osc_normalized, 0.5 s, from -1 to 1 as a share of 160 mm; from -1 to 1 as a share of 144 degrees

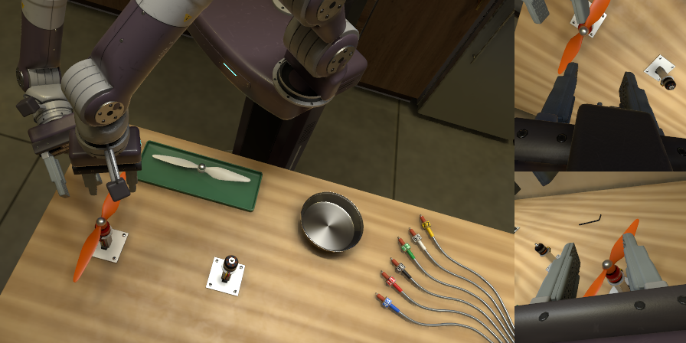R 505 117 1039, 15 96 -25, 95 -21 -23, 50. L 471 188 1119, 0 0 -100, -90 44 0, 50. Base. Camera 601 551 1795, -44 -32 -84, -79 59 18

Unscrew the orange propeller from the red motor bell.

[0.063, -0.093, -0.091, 0.097, -0.057, 0.086, -0.06, 0.127, -0.106, -0.084, 0.001, 0.001, -0.103, -0.06, 0.000, 0.000, 0.000]
